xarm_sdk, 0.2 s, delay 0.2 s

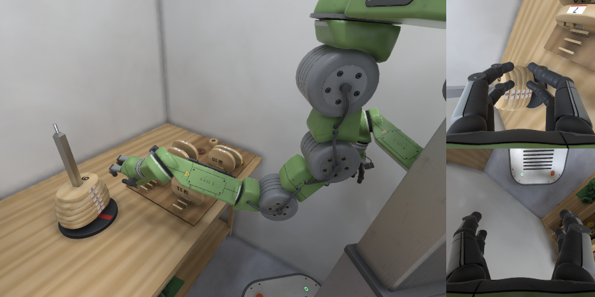R 260 -141 131, 0 0 -100, 0 100 0, 126, tips 18 -74 147, 18 74 147, -18 74 147, -18 -74 147. L 322 670 171, 60 58 -55, -6 -65 -75, 22, tips 18 19 146, 18 -19 146, -18 -19 146, -18 19 147. Base. Camera -273 480 637, 82 -20 -53, -19 -98 8
right.set_servo_cartesian([260.2, -141.3, 131.0, -180.0, 0.0, 180.0])
right.set_gripper_position(850)
right.move_thumb(18.4, -73.8, 146.7)
right.move_index(18.4, 73.7, 146.7)
right.move_middle(-18.4, 73.7, 146.7)
right.move_ring(-18.4, -73.7, 146.7)
left.set_servo_cartesian([321.5, 669.5, 170.7, -126.0, -21.2, -31.4])
left.set_gripper_position(148)
left.move_thumb(18.4, 19.0, 146.2)
left.move_index(18.4, -19.0, 146.3)
left.move_middle(-18.4, -18.7, 146.2)
left.move_ring(-18.4, 18.8, 146.7)
base.move(0.0, 0.0, 0.0)

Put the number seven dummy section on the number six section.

right.set_servo_cartesian([260.2, -141.0, 131.1, -180.0, 0.0, 180.0])
left.set_servo_cartesian([362.7, 633.3, 155.3, -148.0, -23.2, -9.0])
left.move_thumb(18.4, 18.4, 146.3)
left.move_index(18.4, -19.1, 146.3)
left.move_middle(-18.4, -19.0, 146.3)
left.move_ring(-18.4, 19.1, 146.8)
